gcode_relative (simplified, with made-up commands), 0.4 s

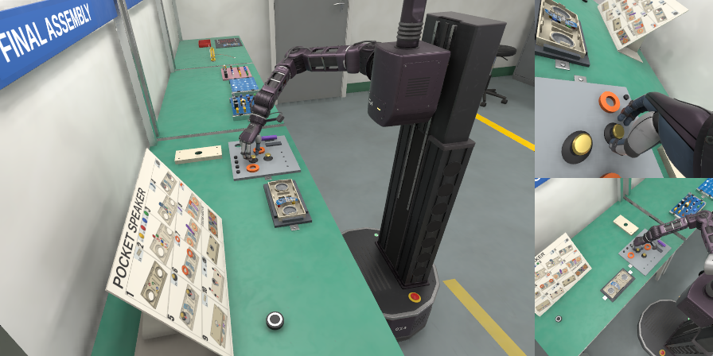R 518 -119 24, 0 0 -100, 74 67 0, 30, tips 13 18 104, 20 60 105, 5 62 105, -8 34 55, -18 33 50. Base. Camera 590 924 624, -10 -82 -56, -99 15 -5

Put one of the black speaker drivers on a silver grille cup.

G91 G1 X0.0 Y-0.1 Z-2.1 A0.2 B0.2 C-0.2 S28.4
M100 (thumb) -0.1 2.7 -0.2
M100 (index) -0.5 -2.4 -0.5
M100 (middle) 0.0 -2.7 0.5
